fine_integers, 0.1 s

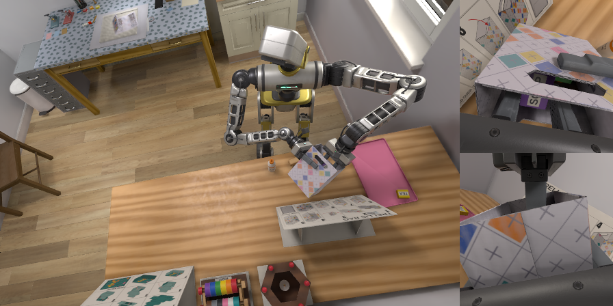R 461 123 158, 75 66 6, 46 -58 67, 80. L 480 143 165, 31 -39 -87, -79 -62 0, 33. Base. Camera 894 -71 1178, -42 -17 -89, -7 98 -16
46136,12325,15754,16007,14273,22829,8016,47998,14252,16489,25471,-12412,6779,3343,0,0,0

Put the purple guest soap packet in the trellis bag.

46118,12314,15756,15971,14294,22835,7813,47980,14279,16510,25472,-12410,6788,4443,-13,-1,-1
